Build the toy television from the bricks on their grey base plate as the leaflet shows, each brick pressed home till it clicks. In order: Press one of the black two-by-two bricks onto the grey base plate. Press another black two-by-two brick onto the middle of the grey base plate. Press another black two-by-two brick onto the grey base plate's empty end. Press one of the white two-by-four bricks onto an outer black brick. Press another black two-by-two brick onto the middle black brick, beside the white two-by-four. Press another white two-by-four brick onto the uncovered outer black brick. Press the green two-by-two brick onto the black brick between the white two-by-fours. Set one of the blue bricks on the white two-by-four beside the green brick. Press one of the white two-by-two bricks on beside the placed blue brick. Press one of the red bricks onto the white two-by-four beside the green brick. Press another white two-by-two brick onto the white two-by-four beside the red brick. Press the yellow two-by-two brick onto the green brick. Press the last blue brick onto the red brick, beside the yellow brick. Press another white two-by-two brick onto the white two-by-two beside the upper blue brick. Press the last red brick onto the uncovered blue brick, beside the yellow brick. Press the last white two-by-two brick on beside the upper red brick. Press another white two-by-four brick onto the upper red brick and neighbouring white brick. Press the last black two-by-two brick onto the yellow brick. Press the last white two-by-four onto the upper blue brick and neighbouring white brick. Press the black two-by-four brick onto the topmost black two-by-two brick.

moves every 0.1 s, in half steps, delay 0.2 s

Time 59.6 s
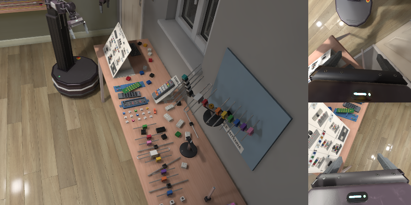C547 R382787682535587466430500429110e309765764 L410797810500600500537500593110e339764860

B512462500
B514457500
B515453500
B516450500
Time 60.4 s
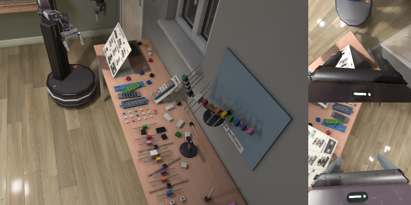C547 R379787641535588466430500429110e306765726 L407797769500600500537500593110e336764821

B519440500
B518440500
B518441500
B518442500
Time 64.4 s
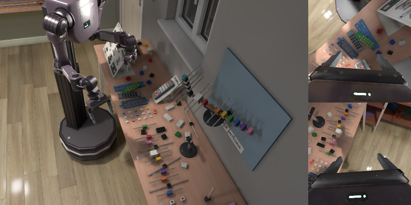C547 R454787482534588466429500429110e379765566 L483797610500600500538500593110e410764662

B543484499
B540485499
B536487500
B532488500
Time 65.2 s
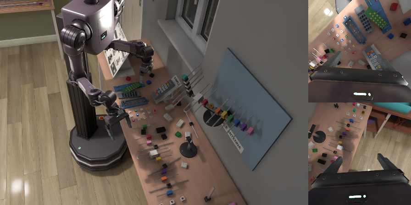C547 R481788458534588466429500429110e407765541 L509797585500600500538500593110e438764637

B509497500
hold
hold
hold
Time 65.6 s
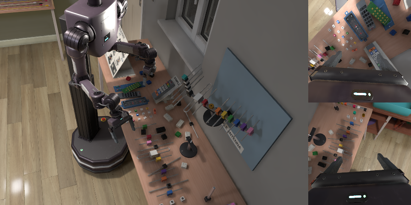C547 R485788454534588466429500429110e412765537 L514797581500600500538500593110e443764632

hold
hold
hold
E505501
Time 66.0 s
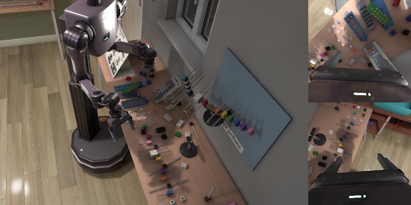C547 R484787454534587466429500429110e412765537 L513797582500600500538500593110e443764632

E523505
E552511
E585518
E613525
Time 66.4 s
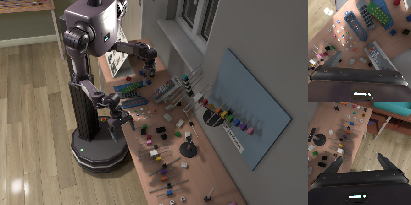C547 R485787454534588466429500429110e412765536 L514797581500600500538500593110e443764632

E633529
E640530
E635529
E618525
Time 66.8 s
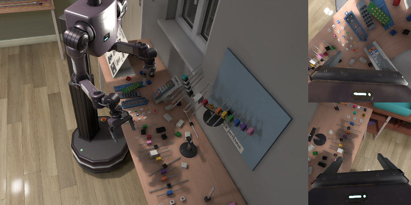C547 R485787454534588466429500429110e412765537 L513797582500600500538500593110e443764632

E590520
E555512
hold
hold
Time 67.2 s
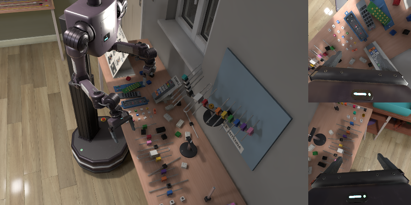C547 R485787454534588466429500429110e412765537 L513797582500600500538500593110e443764632

hold
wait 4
L501498503
L506496501500500496500
L515494496498502490500
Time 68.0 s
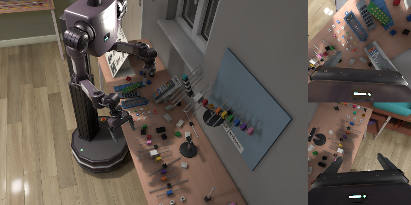C547 R485787454534588466429500429110e412765537 L513797582500600500538500593110e443764632

L525492495496504485500
L534488495496506480500
L540484491496506476500
L547480488494508472500
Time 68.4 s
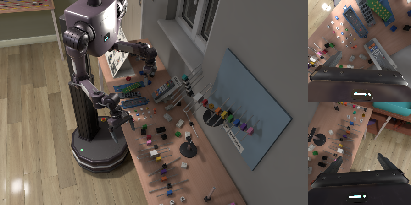C547 R485787454534588466429500429110e412765537 L517796581507600499539498592110e446764634

L548476484492510471500
L548472480491512469500e552496540
L545470478491516469500
L540470478488518470500
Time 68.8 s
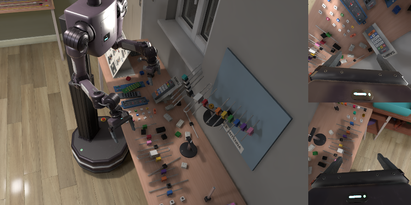C547 R485787454534588466429500429110e412765537 L527792577527596494544493590110e455765643

L533472479488520471500
L525474481489522477500
L518480487490524479500e565466553
L508488493492526485500e572454561
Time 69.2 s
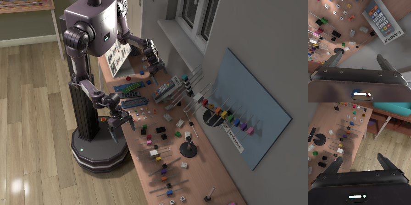C547 R485787454534588466429500429110e412765537 L537785572547587482553489584110e469761656

L502496505496526491500e567446563
L494504517497526496500e559438561
L488512532501522503500e552432562
L485518548504518509500e545426558
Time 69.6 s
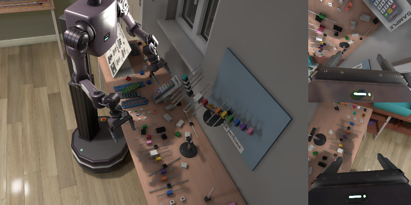C547 R485787454534588466429500429110e412765537 L540783570552579468567486573110e484751669

L483522565509516513500e539420556
L483524579512510517500e529418553
L481522591514504521500e522416549
L478518601516500522500e513416545
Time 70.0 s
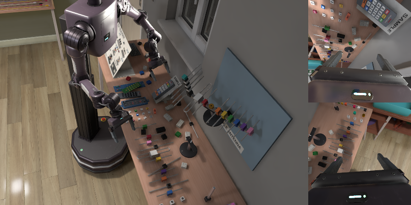C547 R485787454534588466429500429110e412765537 L537786581542583464578488562110e494734683

L477514607517494524500e503422539
L476508609517490524500e496422534
L475502608518486522500e492426529
L473496603518482522500e487438525
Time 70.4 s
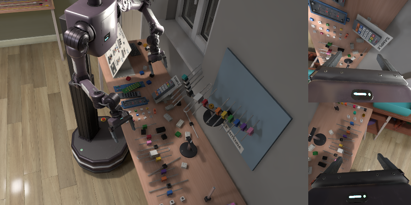C547 R485787454534588466429500429110e412765537 L533791603527593474579494561110e496715694

L472492596516480522500e485442521
L472490587513480518500
L472488578512482515500
L472486564511484514500
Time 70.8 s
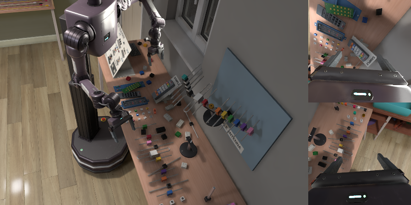C547 R485787455534588466429500429110e412765537 L527791626513598488571499570110e493699700

L476486553509486513500
L480488539506488510500
L487492527506490505500
L490496515503494504500
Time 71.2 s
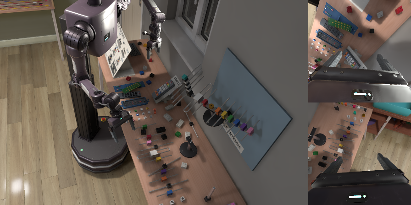C547 R485787455534588466429500429110e412765537 L522788641503600497561500579110e488689703

hold
hold
hold
hold
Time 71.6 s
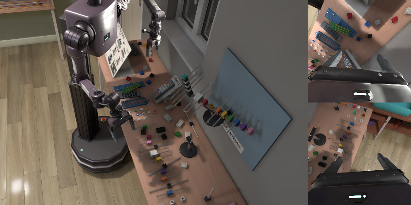C547 R485787455534588466429500429110e412765536 L520787646500600499557501582110e487687704

hold
L495496497
hold
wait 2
R496502498 L497500501
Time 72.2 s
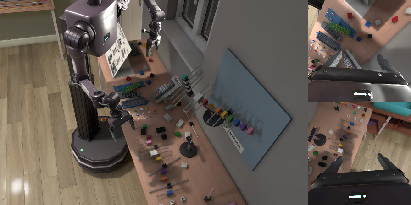C547 R485787455534588466429500429110e412765537 L520787645500600499557501582110e487687704

R496508498e499510497 L497508501e503516499
R497518501e501522498 L496518498e503528499
R497530501e503532499 L496528498e503536499
R498540499e499538497 L496538500e503542499
R496548498e492540494 L498546499e505548498
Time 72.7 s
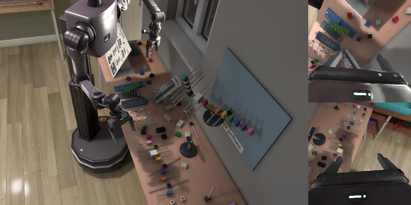C547 R485790455534588466429500429110e412767536 L520789645500600499557500582110e487689704

R496548498e488540492 L498548499e505548498
R498542499e496540496 L498542499e504544497
R498538499e501540498 L496536498e503542499
R498538499e501540498 L496538498e503542499
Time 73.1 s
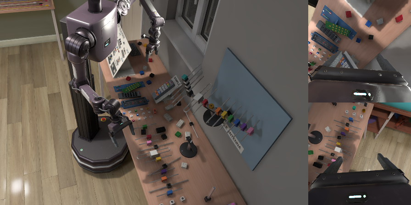C547 R485800455534588466429500429110e410776536 L520799645500600500557501582110e487699704

R496540498e499540497 L498540499e503544499
R496540498e497540496 L497540501e503544499
R496538498e502540496 L498536499e503542499
R498538499e502540496 L496536498e503542499
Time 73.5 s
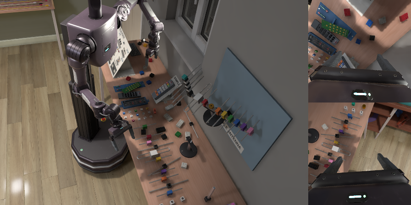C547 R485809455534588466429500429110e410785536 L520809645500600500557501582110e487708704

R498540499e499540497 L496538500e503542499
R498536499e503540499 L497536501e503542499
R497538501e501540498 L498538499e503542499
R496538500e501540498 L498538499e503544499
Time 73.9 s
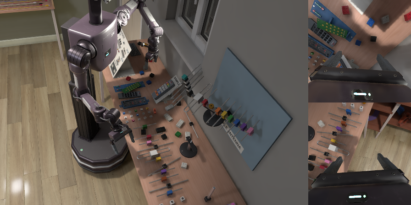C547 R485818454534588466429500429110e410794536 L520817645500600500557501582110e487717704

R496538498e501540498 L496538500e503544499
R498538499e501540498 L498536499e503542499
R498540499e501540498 L498538499e503542499
R498538499e501540498 L498538499e503542499
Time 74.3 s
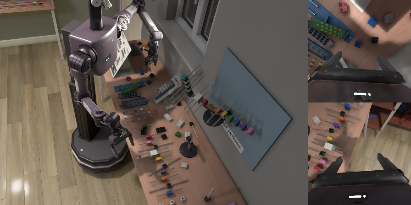C547 R485827455534588466429500429110e410803536 L520826645500600500557501582110e487726704

R498532499e507540499 L498532499e501540498
R498522499e516538504 L498522499e500534500
R498512499e510522503 L498510499
L496502500
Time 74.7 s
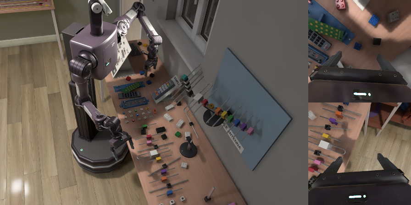C547 R485835455534588466429500429110e411812536 L520835645500600500557501582110e487735704

hold
hold
hold
hold
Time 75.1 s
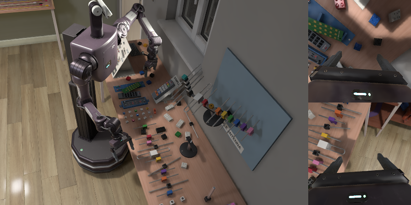C547 R485837455534587466429500429110e412815537 L520836645500600499557501582110e486737704

L503502517503500499460
L507506535503500499460
L512512555500500500460
L515518572
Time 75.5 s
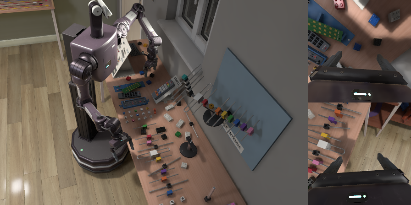C547 R485837454534588466429500429110e412815537 L520836647500600500557500582110e486736704

L516526571500500500460
L512534560501500498460
L507534535501500498471
L501528512
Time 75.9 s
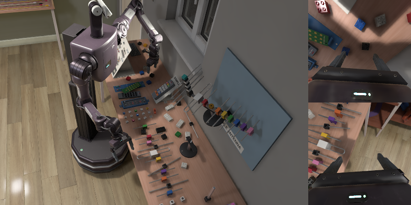C547 R485837455534588466429500429110e412815537 L523841661499600500557500582079e482729705

L497516501
hold
hold
hold
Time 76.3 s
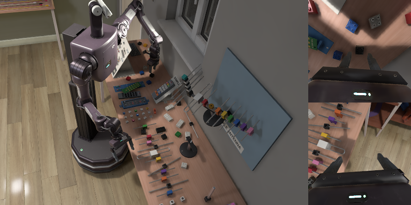C547 R485837455534588466429500429110e412815537 L525847666500600501557500582050e483730705

L498510499500498500500
L498524499
L497534501500498500500
L496538500
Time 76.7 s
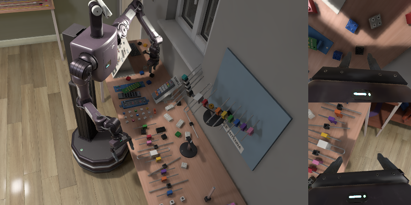C547 R485837455534588466429500429110e412815537 L525848666500600501557499582050e483731705

L496532500
L498522499
L498510499
hold
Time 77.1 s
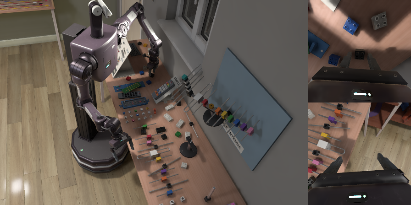C547 R485837455534588466429500429110e412815537 L524856666500600501556500583050e486736704

hold
L498498499498500499470
hold
hold
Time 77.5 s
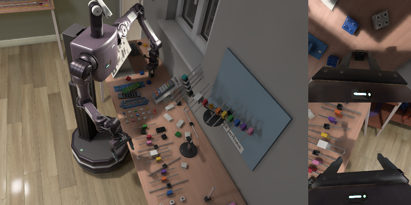C547 R485837455534588466429500429110e412815537 L524858666500600500556500583050e486737704

hold
hold
hold
hold
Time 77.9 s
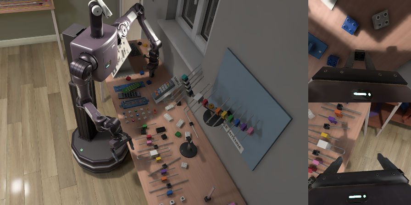C547 R485837455534588466429500429110e412815537 L525858666500600500556500583030e486736704

hold
L498478499
L496456503
L489436517502502501500
L479430537500506500500
L464452563500510500500
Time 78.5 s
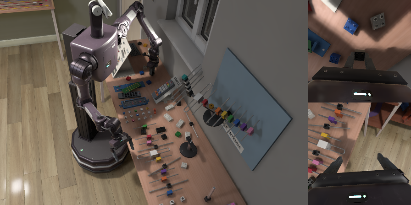C547 R485837455534588466429500429110e412815537 L524851667500600500556500583030e484733704

L454480582500514500500
L451494592500516500500
R498498499 L451496594500516500500e464454491
L451498594500516500500
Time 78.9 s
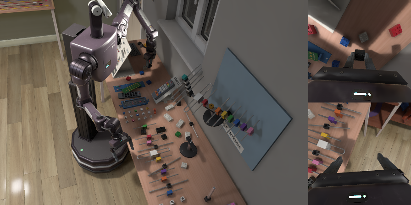C547 R485837455534588466429500429110e412815537 L516843682500600500563500577030e475717704

L451498594500516500500
L449496593500516500500
L450496591501516498500
L451498592501516498500
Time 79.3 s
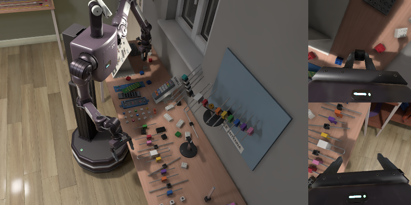C547 R485837455534588466429500429110e412815537 L505843703500600500573500569030e469708702

L451498594500514500500
L449498593502514501500
L450498591502516501500
L451498592500516500500
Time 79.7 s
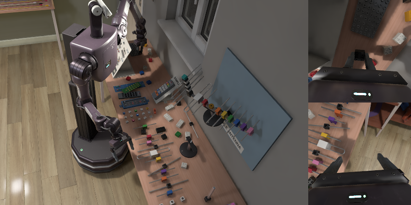C547 R485837455534588466429500429110e412815537 L495842724500600500580500560030e467705700

L451496594501516498500
L449498593501516498500
L451498589500516500500
L455506585500514500500
